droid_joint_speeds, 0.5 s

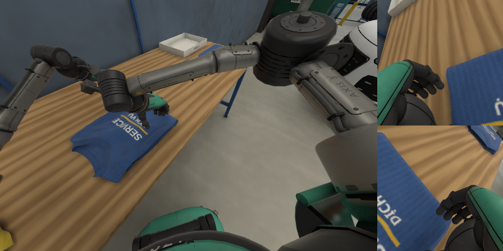R joints 109 14 -103 104 -115 97 -57, 478 18 97, 1 0 -100, 84 -54 1, 56, tips 15 11 125, 21 82 126, 4 82 126, -13 82 122, -28 84 109. L joints 64 31 -39 81 55 -74 -4, 644 157 96, 0 0 -100, -84 55 0, 56, tips 15 -11 124, 21 -82 125, 4 -83 125, -12 -83 121, -28 -85 109. Torso joints 206. Base. Head -15 42. Camera 148 -16 448, 60 -20 -78, -26 -97 5

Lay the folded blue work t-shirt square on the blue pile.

[0.01, -0.05, 0.01, 0.00, 0.01, 0.04, 0.03, 0.41, 0.000, 0.000, 0.000, 0.000, 0.000, 0.000, 0.000, 0.000, 0.000, 0.000, 0.000, 0.000, 0.000, 0.000, 0.000, -0.04, 0.06, 0.03, 0.07, 0.03, 0.00, 0.00, 0.41, 0.000, 0.000, 0.000, 0.000, 0.000, 0.000, 0.000, 0.000, 0.000, 0.000, 0.000, 0.000, 0.000, 0.000, 0.000, 0.000, 0.103, -0.128, 0.005, 0.00, 0.00]
